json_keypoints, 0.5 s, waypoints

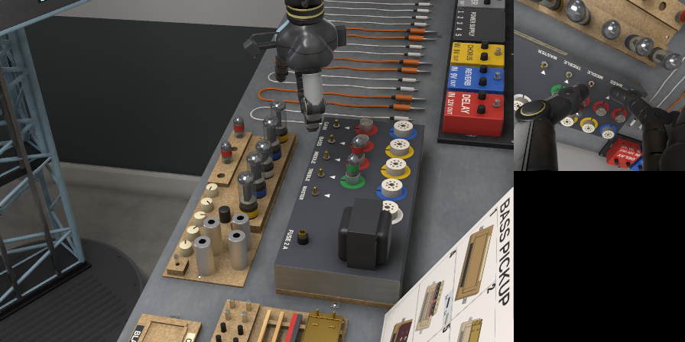R 693 316 144, 0 0 -100, -81 58 0, 28, tips 0 -26 175, 30 120 161, 0 24 178, -30 117 163. Camera 1507 -495 867, -62 52 -59, 68 73 -7
{"arm": {"points": [692.7, 315.8, 263.6, 712.6, 302.4, 143.6, 673.8, 330.1, 143.5], "thumb": [0.0, -26.5, 175.2], "index": [30.3, 119.9, 160.9], "middle": [0.0, 24.5, 177.7], "ring": [-30.3, 116.7, 163.5]}}

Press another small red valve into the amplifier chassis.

{"arm": {"points": [552.3, 247.4, 223.8, 565.2, 226.6, 103.8, 538.9, 268.3, 103.9], "thumb": [0.0, -26.4, 175.3], "index": [30.3, 124.9, 156.6], "middle": [0.0, 25.6, 177.8], "ring": [-30.3, 124.4, 156.6]}}
